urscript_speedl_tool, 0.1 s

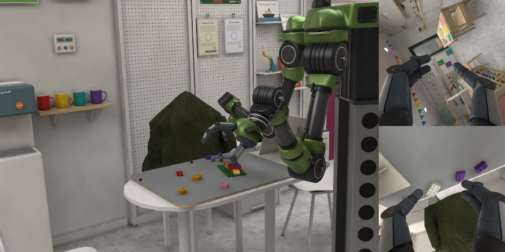R 225 565 2369, -13 97 22, -97 -8 -22, 74, tips 0 -46 145, 12 45 146, -12 45 147. L 48 309 1179, -92 29 -26, 38 84 -39, 43, tips 0 30 145, 12 -29 146, -12 -29 146. Base. Camera 1422, -1 20 98, 100 4 0

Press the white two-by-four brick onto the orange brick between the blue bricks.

speedl(in_tool([-0.109, -0.057, 0.048, 0.02, 0.50, -0.96]), a=5) # right
rq_move(104) # right
set_thumb([0.000, 0.000, 0.000]) # right
set_index([0.000, 0.000, 0.000]) # right
set_middle([0.000, 0.000, 0.000]) # right
speedl(in_tool([0.003, -0.003, 0.000, 0.00, 0.00, 0.00]), a=5) # left
rq_move(168) # left
set_thumb([0.000, 0.000, 0.000]) # left
set_index([0.000, 0.000, 0.000]) # left
set_middle([0.000, 0.000, 0.000]) # left
set_base([0.000, 0.000, 0.00])
